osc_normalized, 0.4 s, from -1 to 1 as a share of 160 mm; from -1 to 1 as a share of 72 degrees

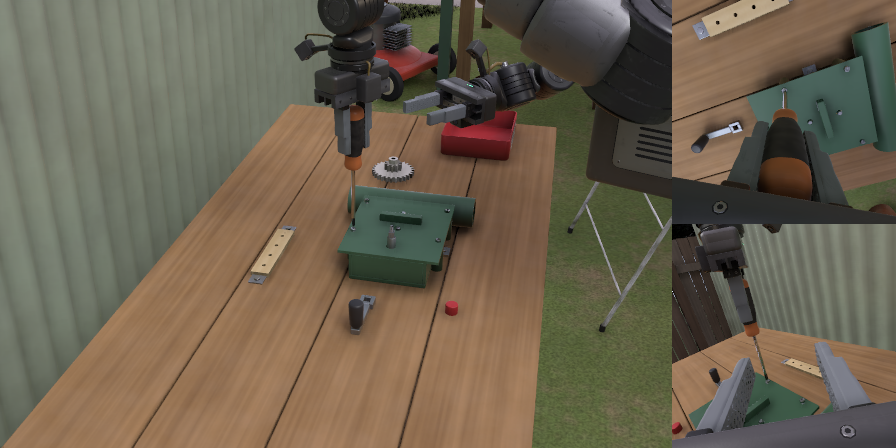R 500 -125 192, 40 92 0, 92 -40 0, 54. L 513 72 206, -3 1 -100, -26 -97 -1, 29. Base. Camera -101 1060 721, 48 -73 -49, -84 -54 -1

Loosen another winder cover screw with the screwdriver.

[0.000, 0.000, 0.000, 0.000, 0.000, 0.000, 0.01, 0.004, 0.005, 0.000, 0.002, 0.000, -0.666, 0.99, 0.000, 0.000, 0.000]
